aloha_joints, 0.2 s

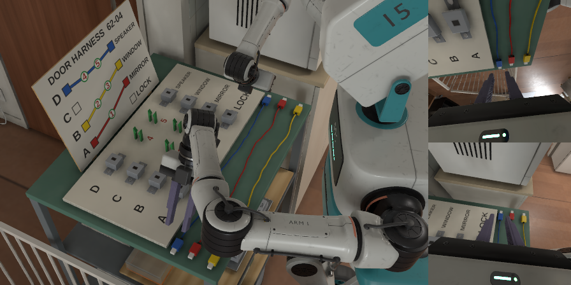R joints 117 54 -125 126 -87 110 -3, 306 -386 109, -23 -60 -77, -93 36 0, 32. L joints 95 7 -99 86 -100 107 -33, 486 91 86, 17 46 -87, -94 35 0, 32. Torso joints 322. Base. Camera 337 754 1144, 6 -66 -75, -100 -9 0
[1.665, 0.119, -1.731, 1.503, -1.749, 1.868, -0.585, 0.25, 2.048, 0.942, -2.190, 2.194, -1.511, 1.928, -0.057, 0.25, 0.322, 0.000, 0.000, 0.000]

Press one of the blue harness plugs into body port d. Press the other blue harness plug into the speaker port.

[1.664, 0.118, -1.732, 1.501, -1.751, 1.866, -0.586, 0.25, 2.046, 0.941, -2.191, 2.192, -1.512, 1.927, -0.059, 0.25, 0.322, -0.002, 0.000, 0.000]
